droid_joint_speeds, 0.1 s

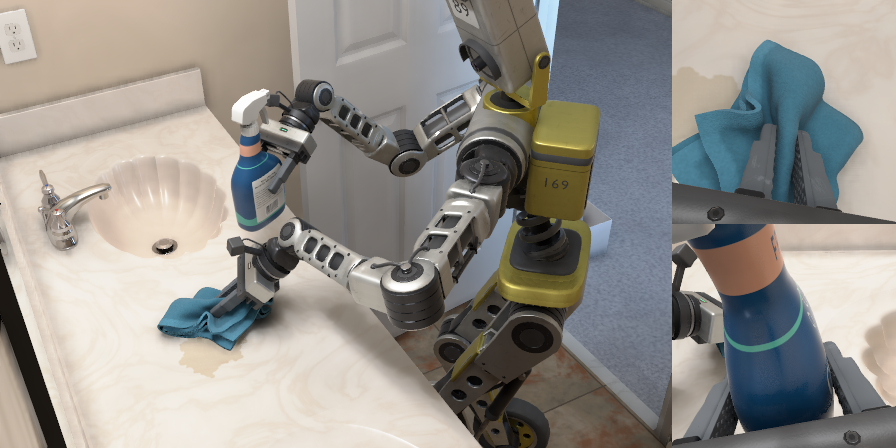R joints 51 -18 -31 87 41 -80 164, 478 202 159, 27 82 -50, 95 -31 0, 62. L joints 93 85 -105 121 -145 61 78, 478 427 29, 69 30 -66, 40 -92 0, 15. Torso joints 397. Camera -131 1458 1063, 28 -76 -59, -95 -32 -4

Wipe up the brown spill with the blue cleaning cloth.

[0.00, 0.00, 0.00, 0.00, 0.00, 0.00, 0.00, 0.51, -0.05, 0.40, 0.06, -0.08, 0.12, -0.33, -0.38, 0.93, 0.000]
